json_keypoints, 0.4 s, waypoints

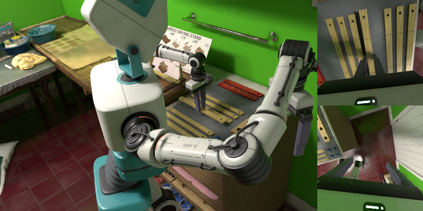R 439 -301 318, 0 0 -100, 0 -100 0, 128. L 394 291 48, 0 0 -100, -91 -40 0, 23. Base. Camera 1 -882 923, 13 82 -56, 96 -24 -13
{"right": {"points": [439.0, -300.6, 438.4, 439.0, -226.5, 318.4, 438.8, -374.5, 318.3]}, "left": {"points": [393.5, 291.5, 167.7, 374.3, 282.7, 47.7, 413.6, 300.0, 47.8]}, "base": [0.0, 0.0, 0.000]}

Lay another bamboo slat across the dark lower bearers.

{"right": {"points": [439.0, -300.7, 438.6, 439.0, -226.6, 318.6, 438.9, -374.6, 318.5]}, "left": {"points": [372.6, 332.2, 242.9, 363.3, 329.2, 122.9, 381.5, 337.4, 122.9]}}
